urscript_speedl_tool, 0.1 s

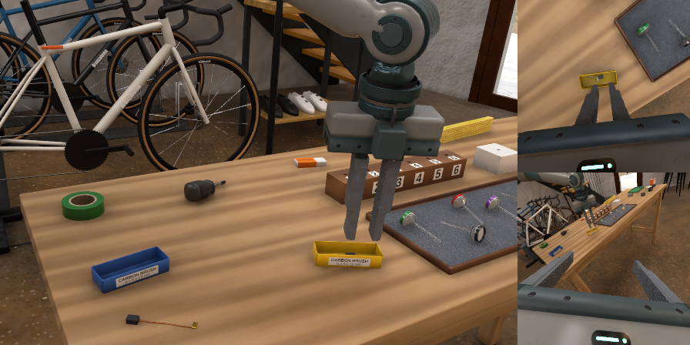R 106 194 77, 19 40 90, 86 38 -35, 128. L 155 326 591, 0 100 8, 100 0 3, 22. Camera 388, 2 40 92, 100 -6 0

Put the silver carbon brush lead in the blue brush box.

speedl(in_tool([0.000, 0.000, 0.000, 0.00, 0.00, 0.00]), a=5) # right
rq_move(0) # right
speedl(in_tool([0.019, -0.006, 0.019, -0.01, -0.10, 0.00]), a=5) # left
rq_move(212) # left
